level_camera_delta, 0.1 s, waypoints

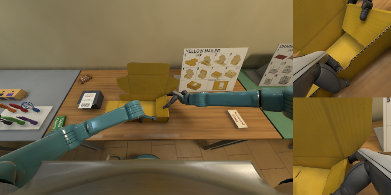R 113 535 346, -79 59 -15, 6 32 95, 96, tips 18 -8 122, 21 105 124, 4 106 125. L -33 574 236, 1 96 -27, 0 -27 -96, 0, tips 15 -36 124, 21 -48 123, 5 -49 122. Base. Head 0 55. Camera 594, 0 82 58, 100 0 0

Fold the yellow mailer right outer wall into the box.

R503508498502500499488t481503498i500500500m500500500 L498510499499500501500t504469486i498514492m500505498 B500501500 E498500
